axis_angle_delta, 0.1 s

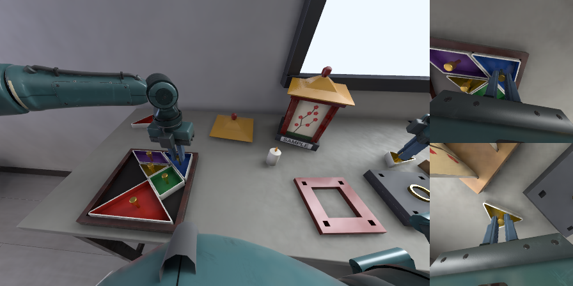R 327 -690 842, -1 -1 -100, -66 75 0, 14. L 433 46 854, 0 -1 -100, -33 -94 1, 14. Base. Head -10 42. Camera 111 -14 1186, 73 -13 -67, -17 -99 0

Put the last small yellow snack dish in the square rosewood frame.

right position: 0.0 0.1 1.7; gripper: 0.0
left position: 0.0 0.0 -0.1; rotation: -0.76 -0.63 0.14 0.1; gripper: 3.8
base: 0.0 0.0 0.0
